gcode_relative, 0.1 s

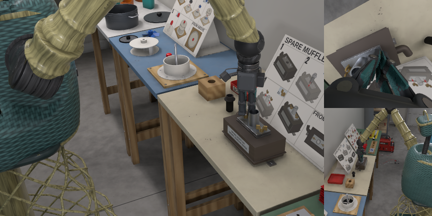R 671 -334 114, 0 0 -100, 64 77 0, 3. Base. Camera 44 -1318 812, 28 82 -50, 93 -37 -7

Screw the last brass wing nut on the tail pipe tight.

G91 G1 X0.0 Y0.0 Z0.0 A0.0 B0.0 C-0.1 S18.2
